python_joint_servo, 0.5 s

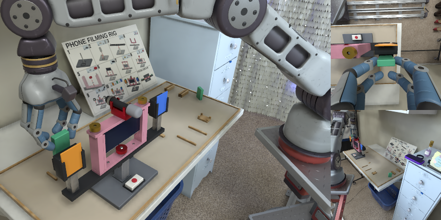R joints 0 52 46 3 84 -38, 1006 12 1062, -4 6 -100, 79 61 1, 32, tips 19 -23 147, 18 24 147, -18 12 144, -18 -13 144. Torso joints 420. Base. Camera 940 519 1429, -28 -80 -52, -96 28 7
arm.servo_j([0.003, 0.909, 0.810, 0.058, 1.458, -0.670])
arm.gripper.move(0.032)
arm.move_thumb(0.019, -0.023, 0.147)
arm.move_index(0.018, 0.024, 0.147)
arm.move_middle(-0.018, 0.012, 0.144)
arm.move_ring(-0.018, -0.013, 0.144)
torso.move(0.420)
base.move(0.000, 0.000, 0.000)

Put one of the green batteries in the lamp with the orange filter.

arm.servo_j([0.025, 0.971, 0.706, 0.124, 1.556, -0.690])
arm.gripper.move(0.017)
arm.move_thumb(0.019, -0.014, 0.144)
arm.move_index(0.018, 0.011, 0.143)
arm.move_middle(-0.018, 0.009, 0.143)
arm.move_ring(-0.018, -0.012, 0.143)
